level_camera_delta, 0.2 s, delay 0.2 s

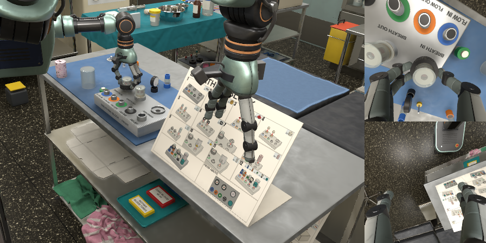R 110 372 604, 0 100 0, -34 0 94, 126, tips 0 -75 146, 12 74 147, -12 74 147. L -180 653 1383, 1 100 0, -88 1 48, 47, tips 0 32 145, 12 -33 147, -12 -32 147. Base. Camera 736, 3 51 86, 100 -6 0

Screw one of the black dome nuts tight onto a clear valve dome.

R500500500 L499501499500609501485t500484495i500515497m500514497
